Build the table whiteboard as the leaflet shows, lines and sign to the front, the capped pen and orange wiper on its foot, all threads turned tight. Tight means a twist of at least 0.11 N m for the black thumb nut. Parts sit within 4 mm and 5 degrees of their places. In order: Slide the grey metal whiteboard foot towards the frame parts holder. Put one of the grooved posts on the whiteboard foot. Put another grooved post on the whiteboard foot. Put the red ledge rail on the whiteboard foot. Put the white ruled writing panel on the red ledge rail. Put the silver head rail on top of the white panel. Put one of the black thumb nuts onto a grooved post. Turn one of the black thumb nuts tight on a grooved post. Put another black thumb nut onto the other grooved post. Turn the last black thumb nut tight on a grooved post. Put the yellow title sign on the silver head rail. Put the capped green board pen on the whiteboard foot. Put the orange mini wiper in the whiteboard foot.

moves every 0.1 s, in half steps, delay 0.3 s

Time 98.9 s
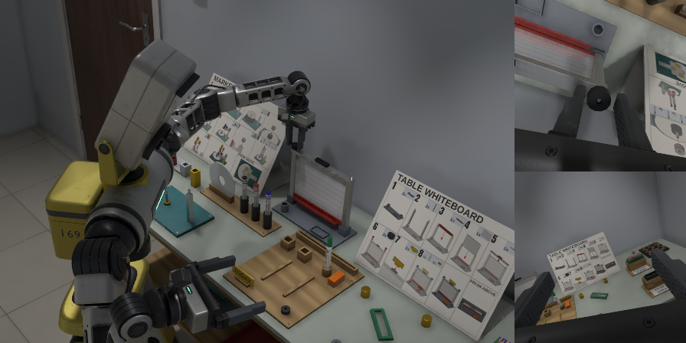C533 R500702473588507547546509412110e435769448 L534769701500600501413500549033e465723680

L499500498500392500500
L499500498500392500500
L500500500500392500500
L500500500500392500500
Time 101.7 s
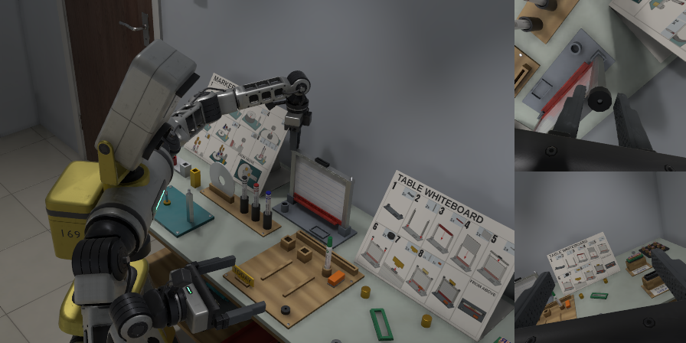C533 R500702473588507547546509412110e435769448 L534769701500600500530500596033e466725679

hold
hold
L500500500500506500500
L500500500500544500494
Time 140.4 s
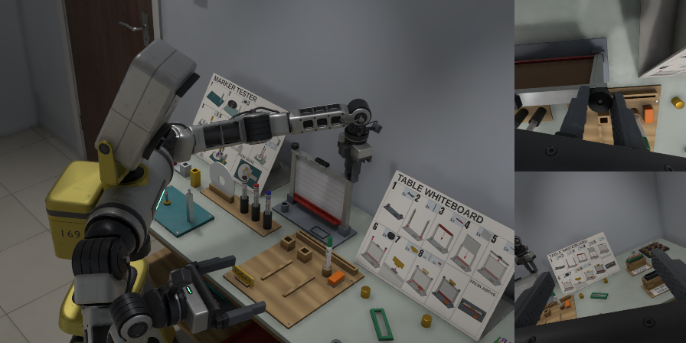C533 R500702473588507547546509412110e435769448 L574769657500600500533500406025e502724651

L499500498500608500500
L499498498500608500500
L500498500498608501500
L500498500498608501500
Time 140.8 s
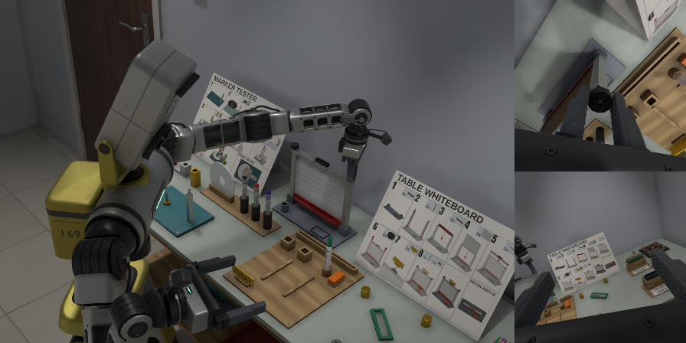C533 R500702473588507547546509412110e435769448 L574769658500600500446500416025e502723651

L499498498498608501500
L497498499498608501500e502504499
L498498501500608500500
L499500498500608500500
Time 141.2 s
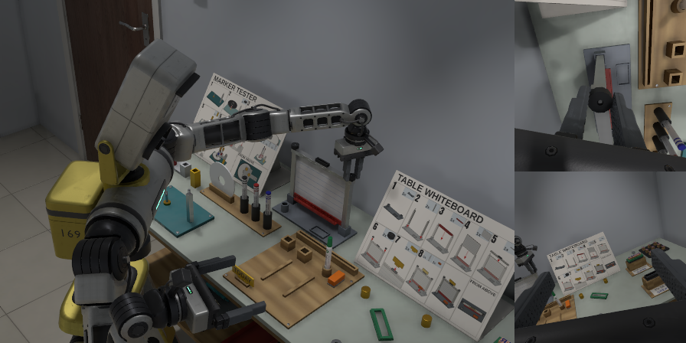C533 R500702473588507547546510412110e435769448 L574769657500600500402500480025e502722651

L500500500501608502500
L500500500501608502500
L500500500500584500500
L500500500500542500500
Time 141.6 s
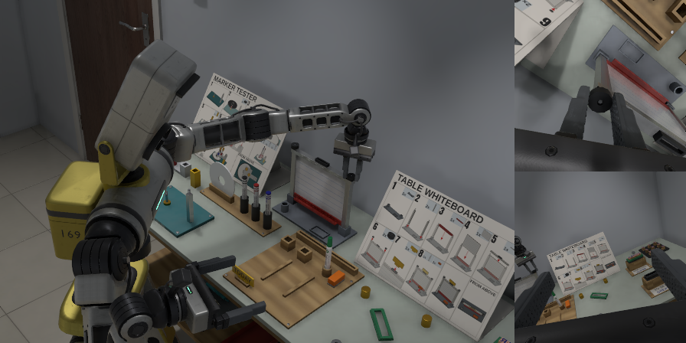C533 R500702473588507547546509412110e435769448 L574769657500600500418500557025e502722652

hold
hold
hold
L500498500500500500510
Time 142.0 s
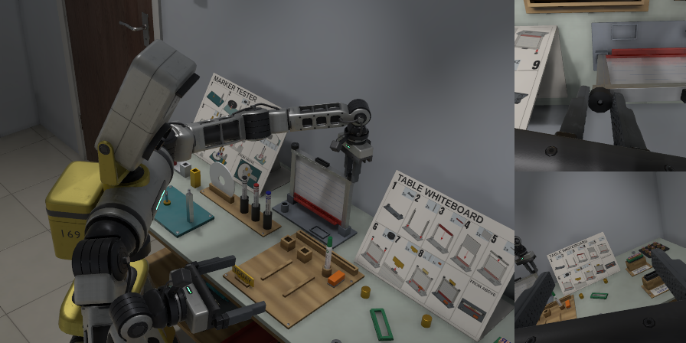C533 R500702473588507547546509412110e435769448 L574769658500600500454500589025e502722652

L500498500500500500508
hold
hold
L500502500500476500500
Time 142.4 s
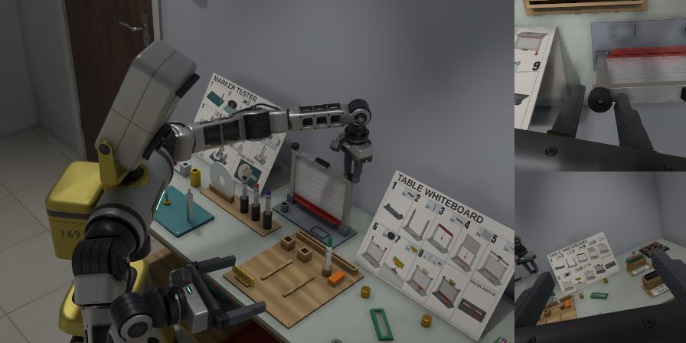C533 R500702473588507547546509412110e435769448 L574769657500600500454500589034e502722652

L499502498500434500500
L499500498500402500500
L498500501500392500500
L500500500500392500500
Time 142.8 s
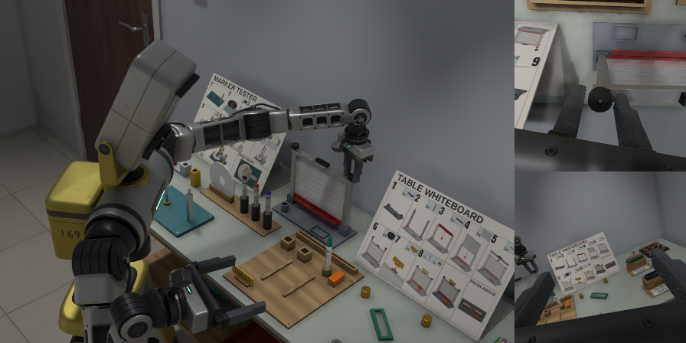C533 R500702473588507547546509412110e435769448 L574769657500600500435500576033e502722652

L500500500500392500500
L500500500500392500500
L501500502500392500500
L500500500500392500500
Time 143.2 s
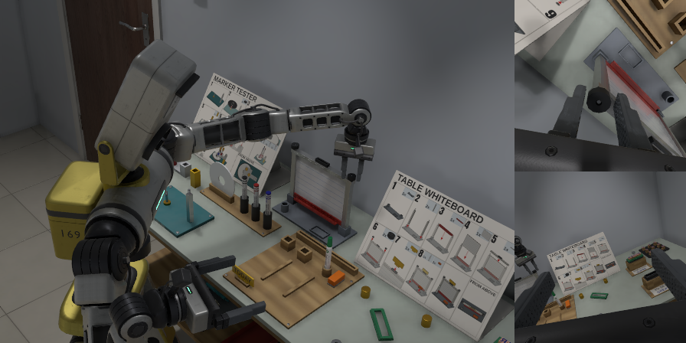C533 R500702473588507547546509412110e435769448 L573769657500600500400500507033e502722651

L500500500500392500500
L500500500500392500500
L500500500500392500500
L500500500500392500500
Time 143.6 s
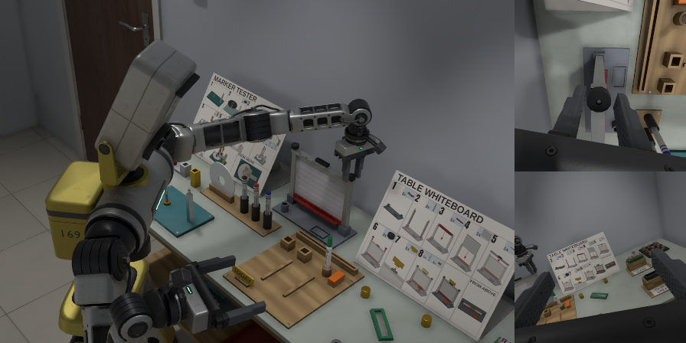C533 R500702473588507547546509412110e435769448 L574769657499600500426500433033e502723651

L500500500500392500500
L500500500500392500500e501508497
L500500500500392500500
L500500500500392500500
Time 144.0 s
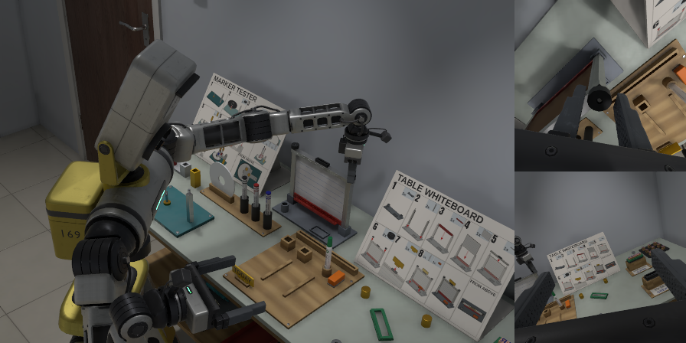C533 R500702473588507547546509412110e435769448 L574769657500600499498499400033e502723651

L500500500500392500500
L500500500500392500500
L500500500500392500500
L500500500500392500500
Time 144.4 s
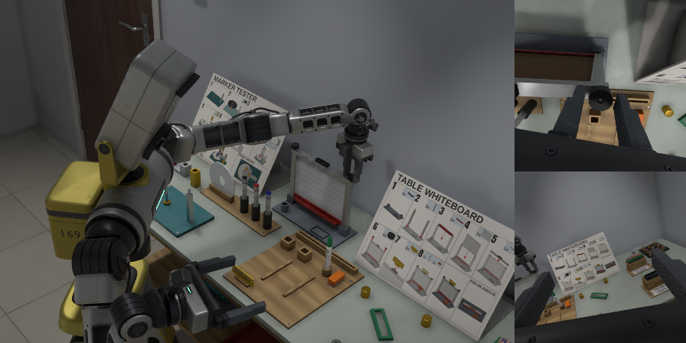C533 R500702473588507547546509412110e435769448 L574769657500600499570499429033e502725651

L500500500500392500500
L500500500500392500500
L500500500500392500500e503510493
L500500500500392500500
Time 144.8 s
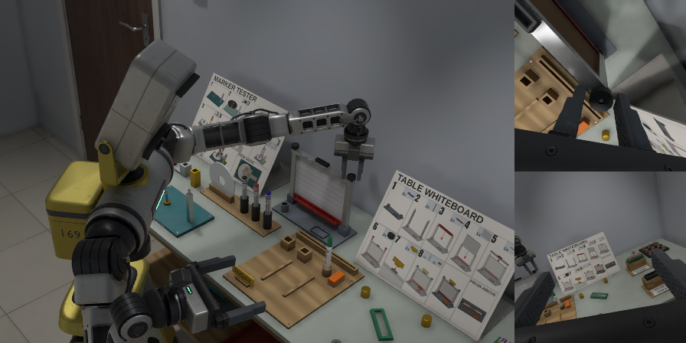C533 R500702473588507547546510412110e435769448 L574769658501600500600499502033e502725651

L500502500500392500500
L500500500500416500500
L500500500498460501500
hold
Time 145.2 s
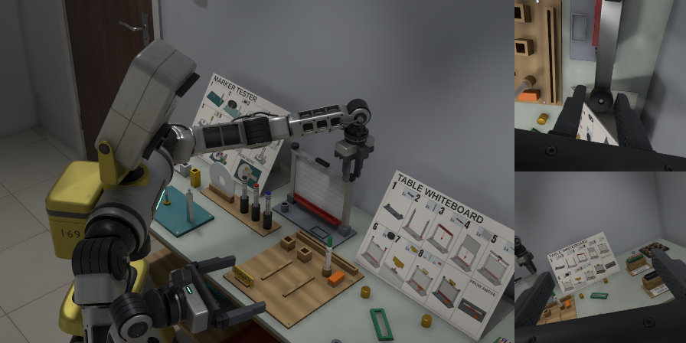C533 R500702473588507547546510412110e435769448 L574769657501600500575499566033e503727650

L500500500500500500500
hold
hold
L500500500500500500488
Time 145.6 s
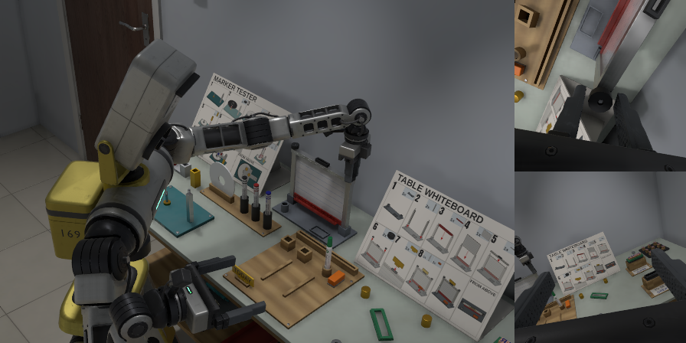C533 R500702473588507547546509412110e435769448 L574769657501600500554500584033e503727649

hold
hold
hold
L500500500500524500494
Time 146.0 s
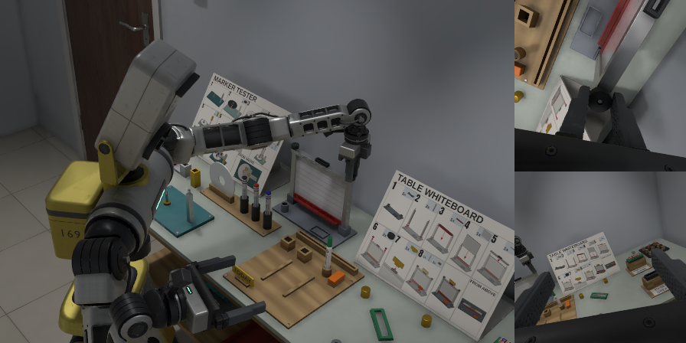C533 R500702473588507547546510412110e435769448 L574769657501600500554500584025e503727649

L500500500500566500500
L500500500500596500500
L500500500500606500500
L500500500500608500500
L500500500500608500500
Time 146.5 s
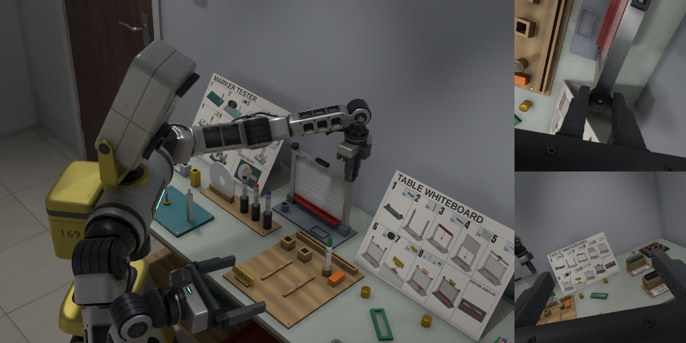C533 R500702473588507547546509412110e435769448 L574769657501600500571500570025e503727649

L500500500500608500500
L500500500500608500500
L499500498500608500500
L499500498500608500500
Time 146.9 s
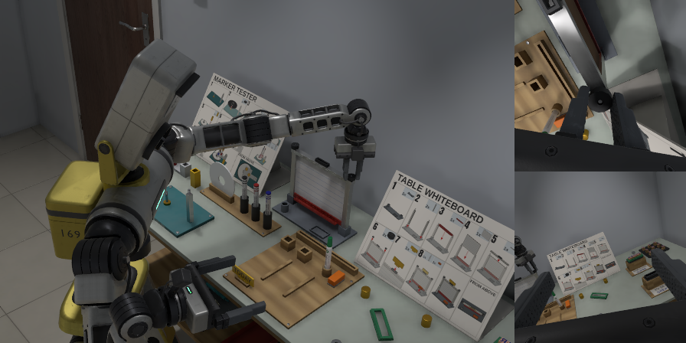C533 R500702473588507547546509412110e435769448 L574769657500600500599500488025e502725650

L500500500500610500500
L500500500500610500500
L500500500500608500500
L500500500500608500500
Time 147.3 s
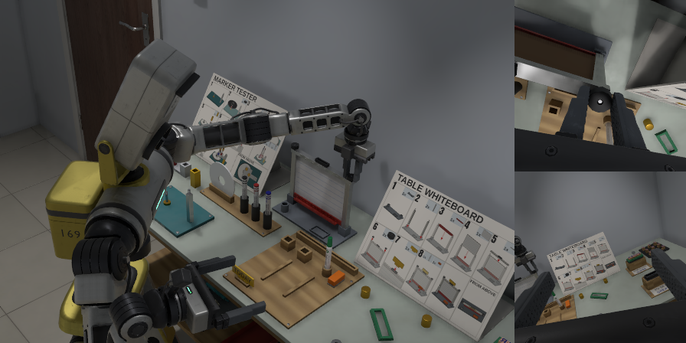C533 R500702473588507547546509412110e435769448 L574769657500600500560500420025e502724651

L500500500498608501500
L500500500498608501500
L500498500500608500500
L497498499500608500500
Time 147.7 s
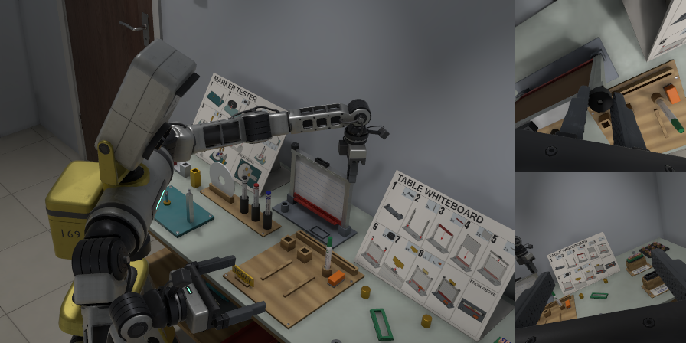C533 R500702473588507547546509412110e435769448 L574769657500600500493500400025e502723651

L498498501498608501500
L500498500498608501500
L499500498500608500500
L499500498500608500500
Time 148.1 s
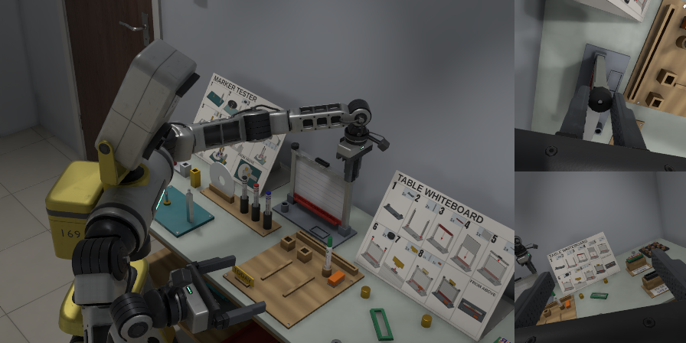C533 R500702473588507547546510412110e435769448 L574769657500600500417500444025e502722651

L500500500501608502500e501506494
L500500500501608502500
L500500500500584500500
L498500501500542500500
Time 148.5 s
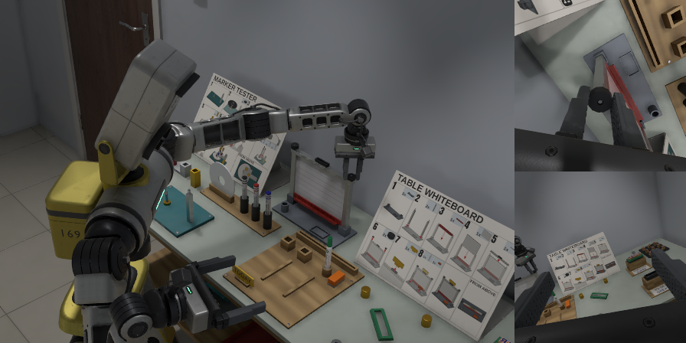C533 R500702473588507547546509412110e435769448 L574769657500600500402500520025e502722651

hold
hold
L500500500500544500500
L500500500500580500500
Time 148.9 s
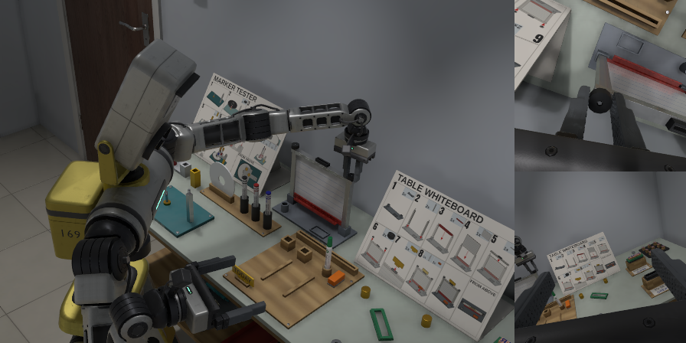C533 R500702473588507547546509412110e435769448 L574769657500600500422500563025e502722652

L500500500501562502500
hold
hold
hold
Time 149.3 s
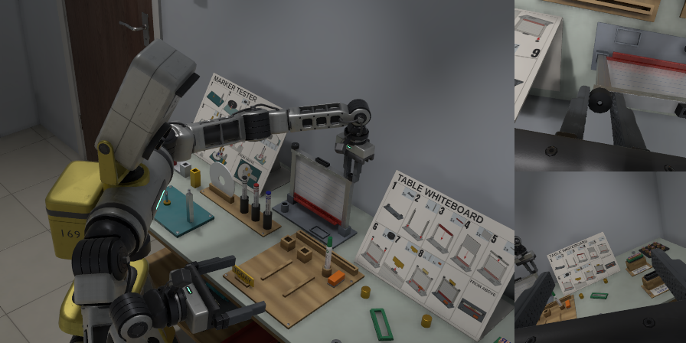C533 R500702473588507547546509412110e435769448 L574769657500600500448500585026e502722652

L500498500500502500511
hold
hold
L500500500500500500500
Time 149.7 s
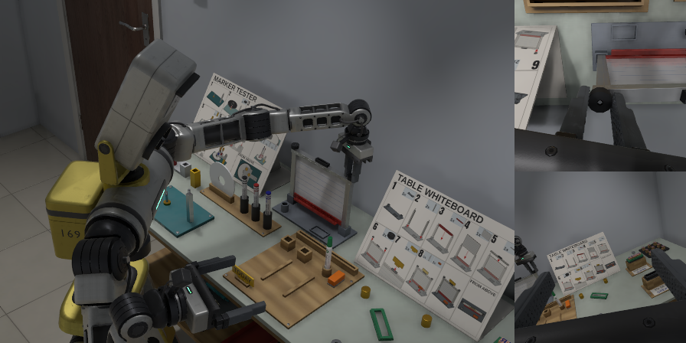C533 R500702473588507547546509412110e435769448 L574769657500600501452499588025e502722651

L500498500
L500480500500498500500
L498462501500496500500
L495462496500492500500
L492470491498484501500
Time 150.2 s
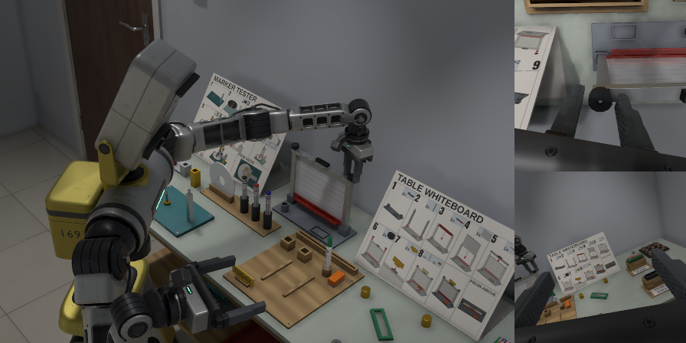C533 R500702473588507547546509412110e435769448 L574767657500600500452500588036e502721651

L485478483499480503500
L478482476499476503500
L465488467497472502500
L456494459497468502500
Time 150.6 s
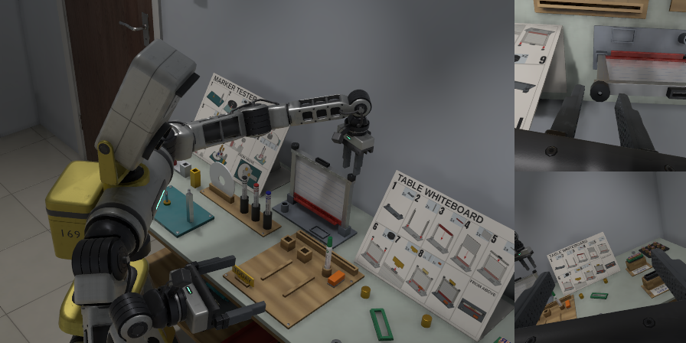C533 R500702473588507547546509412110e435769448 L572760655499600500443499582036e501719653

L449504452498464504500
L444512448497462502500
L440522450497462502500
L440528450495462503500
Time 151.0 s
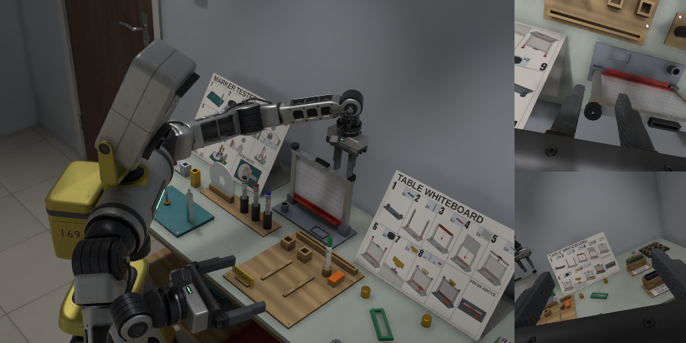C533 R500702473588507547546509412110e435769448 L563759647498600498426499567036e495722660

L440532450495462503500
L440534453495462503500
L439538455495460503500
L439542455496460500500
